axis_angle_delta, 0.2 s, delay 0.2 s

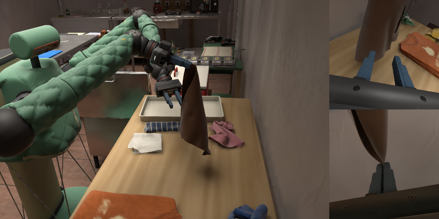R 784 -265 458, 92 -17 -35, 18 98 0, 2. L 733 -167 257, 40 -82 -41, -90 -43 0, 35. Base. Camera 800 -1164 746, -10 88 -46, 99 9 -4

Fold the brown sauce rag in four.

right position: 0.0 -0.1 0.0; rotation: 0.45 -0.44 0.78 0.1; gripper: 0.0
left position: -2.2 -2.2 0.2; rotation: -0.12 -0.05 0.99 12.3
base: 0.0 0.0 0.0
